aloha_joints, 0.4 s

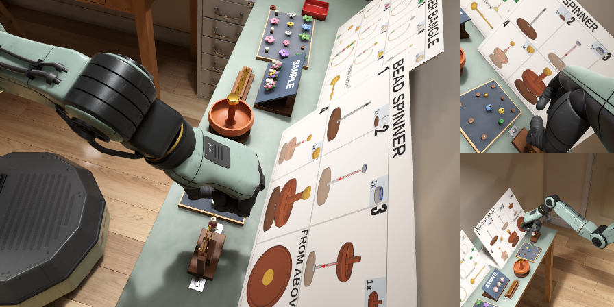R joints 36 31 75 21 -76 -35, 676 -321 109, 0 0 -100, 100 -1 0, 4, tips 22 39 129, 24 73 131, 8 52 89, -13 48 80. Torso joints 692. Camera 641 -599 598, 9 60 -80, 100 -4 8
[0.624, 0.549, 1.306, 0.369, -1.324, -0.606, 0.04, 0.022, 0.039, 0.129, 0.024, 0.073, 0.131, 0.008, 0.052, 0.089, -0.013, 0.048, 0.080, 0.692]

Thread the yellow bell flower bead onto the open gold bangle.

[0.516, 0.456, 1.356, 0.138, -1.176, -0.220, 0.04, 0.022, 0.039, 0.129, 0.024, 0.073, 0.131, 0.008, 0.052, 0.090, -0.014, 0.048, 0.079, 0.692]
